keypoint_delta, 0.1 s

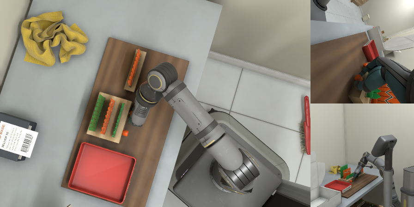R -68 1230 79, -34 93 10, -29 0 -96, 7, tips 12 25 104, 13 50 105, 5 38 54. Camera 1268, 0 100 9, 100 0 0

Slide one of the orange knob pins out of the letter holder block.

R502500500498501492502501506t501505498i501493498m500500500
